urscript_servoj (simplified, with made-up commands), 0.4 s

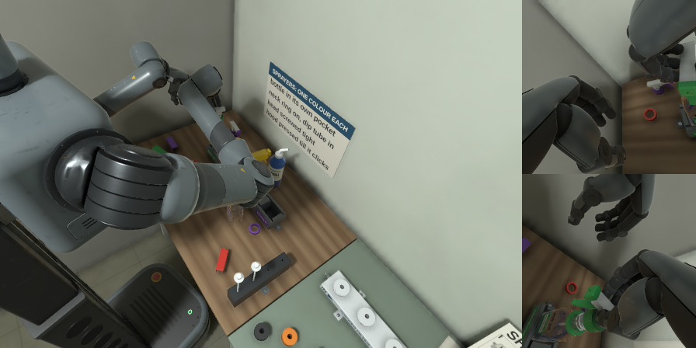R joints 49 18 -62 93 29 -62 13, 567 131 252, 24 -11 -97, 49 87 2, 12, tips 17 32 123, 25 61 124, 6 61 124, -13 57 121. L joints 4 21 -14 120 3 -85 32, 532 255 253, 0 1 -100, -98 -18 -1, 39, tips 17 -19 123, 26 -75 125, 6 -74 125, -15 -75 121. Torso joints 785. Base. Camera -6 -488 907, 54 35 -77, 63 -77 9
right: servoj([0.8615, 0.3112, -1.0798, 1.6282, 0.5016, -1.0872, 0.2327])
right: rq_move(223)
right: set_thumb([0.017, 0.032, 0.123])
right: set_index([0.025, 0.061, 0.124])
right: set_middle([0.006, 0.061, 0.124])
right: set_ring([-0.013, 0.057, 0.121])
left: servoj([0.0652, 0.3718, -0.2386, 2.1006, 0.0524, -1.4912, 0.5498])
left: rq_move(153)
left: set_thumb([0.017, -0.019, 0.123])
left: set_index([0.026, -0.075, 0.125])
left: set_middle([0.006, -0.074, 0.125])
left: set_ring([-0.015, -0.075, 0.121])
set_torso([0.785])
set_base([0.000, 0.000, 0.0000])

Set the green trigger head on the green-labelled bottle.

right: servoj([0.8575, 0.3131, -1.0804, 1.6284, 0.4987, -1.0791, 0.2307])
right: rq_move(255)
right: set_thumb([0.019, 0.053, 0.115])
right: set_index([0.024, 0.049, 0.120])
right: set_middle([0.006, 0.055, 0.122])
right: set_ring([-0.014, 0.055, 0.120])
left: rq_move(152)
left: set_ring([-0.015, -0.074, 0.121])
set_base([0.000, 0.000, -0.0006])
